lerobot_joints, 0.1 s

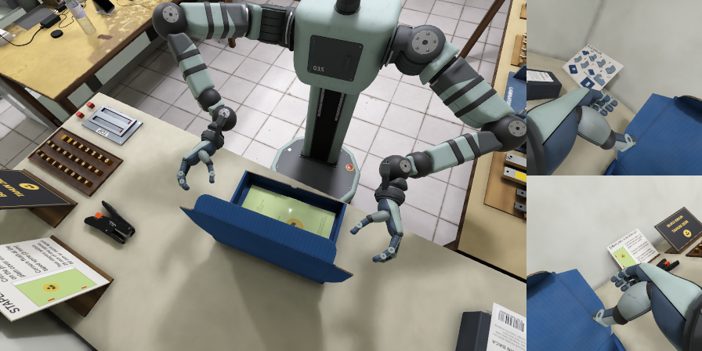R joints 120 50 30 122 -23 64 8, 595 -215 1012, 81 55 -19, 56 -83 0, 58, tips 13 4 104, 17 75 106, 3 75 105, -11 75 102. L joints 60 63 101 121 -24 57 -31, 596 217 1010, 81 -56 -18, -57 -82 -1, 58, tips 13 -4 104, 18 -75 105, 3 -74 106, -11 -75 102. Torso joints 688. Base. Camera 806 97 1606, -42 -24 -87, -38 92 -6
{"right_j1.pos": 120.2, "right_j2.pos": 49.7, "right_j3.pos": 29.5, "right_j4.pos": 121.8, "right_j5.pos": -23.4, "right_j6.pos": 63.8, "right_j7.pos": 8.5, "right_grip.pos": 71, "right_thumb_x.pos": 12.6, "right_thumb_y.pos": 4.4, "right_thumb_z.pos": 104.4, "right_index_x.pos": 17.3, "right_index_y.pos": 74.5, "right_index_z.pos": 105.7, "right_middle_x.pos": 3.5, "right_middle_y.pos": 74.7, "right_middle_z.pos": 105.4, "right_ring_x.pos": -10.6, "right_ring_y.pos": 74.7, "right_ring_z.pos": 102.0, "left_j1.pos": 59.7, "left_j2.pos": 62.7, "left_j3.pos": 101.3, "left_j4.pos": 121.2, "left_j5.pos": -23.8, "left_j6.pos": 57.1, "left_j7.pos": -31.3, "left_grip.pos": 72, "left_thumb_x.pos": 12.8, "left_thumb_y.pos": -3.9, "left_thumb_z.pos": 104.3, "left_index_x.pos": 17.9, "left_index_y.pos": -74.8, "left_index_z.pos": 105.1, "left_middle_x.pos": 3.3, "left_middle_y.pos": -74.4, "left_middle_z.pos": 105.6, "left_ring_x.pos": -10.9, "left_ring_y.pos": -75.5, "left_ring_z.pos": 102.5, "t1.pos": 688.3, "forward.pos": 0.0, "left.pos": 0.0, "turn_left.pos": 0.0}

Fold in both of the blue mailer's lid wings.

{"right_j1.pos": 117.7, "right_j2.pos": 48.7, "right_j3.pos": 33.7, "right_j4.pos": 116.5, "right_j5.pos": -17.0, "right_j6.pos": 60.7, "right_j7.pos": 13.3, "right_grip.pos": 72, "right_thumb_x.pos": 12.6, "right_thumb_y.pos": 4.3, "right_thumb_z.pos": 104.3, "right_index_x.pos": 17.3, "right_index_y.pos": 74.3, "right_index_z.pos": 105.7, "right_middle_x.pos": 3.4, "right_middle_y.pos": 75.0, "right_middle_z.pos": 105.3, "right_ring_x.pos": -10.6, "right_ring_y.pos": 74.5, "right_ring_z.pos": 102.4, "left_j1.pos": 61.3, "left_j2.pos": 59.5, "left_j3.pos": 102.3, "left_j4.pos": 115.3, "left_j5.pos": -18.2, "left_j6.pos": 55.0, "left_j7.pos": -27.3, "left_grip.pos": 72, "left_thumb_x.pos": 12.7, "left_thumb_y.pos": -4.1, "left_thumb_z.pos": 104.1, "left_index_x.pos": 17.9, "left_index_y.pos": -74.8, "left_index_z.pos": 105.1, "left_middle_x.pos": 3.6, "left_middle_y.pos": -74.8, "left_middle_z.pos": 105.5, "left_ring_x.pos": -10.9, "left_ring_y.pos": -75.5, "left_ring_z.pos": 102.4, "t1.pos": 688.2, "forward.pos": -0.1, "left.pos": 0.2, "turn_left.pos": 0.0}
